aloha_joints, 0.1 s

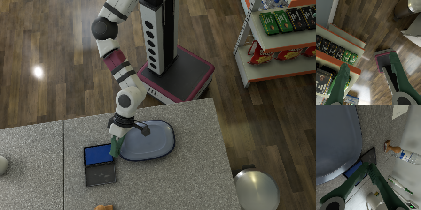R joints -19 61 77 16 -53 -3, 251 -738 71, 14 -69 -71, 13 -70 70, 0. L joints 52 6 62 11 -112 13, 562 211 126, 0 0 -100, 0 -100 0, 100. Torso joints 856. Camera 539 -814 997, -27 30 -91, 80 60 -4
[0.916, 0.111, 1.090, 0.198, -1.962, 0.230, 1.00, -0.324, 1.058, 1.336, 0.276, -0.917, -0.045, 0.00, 0.856]

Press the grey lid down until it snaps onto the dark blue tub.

[0.918, 0.111, 1.085, 0.198, -1.959, 0.229, 1.00, -0.283, 1.024, 1.225, 0.262, -0.844, -0.093, 0.00, 0.856]
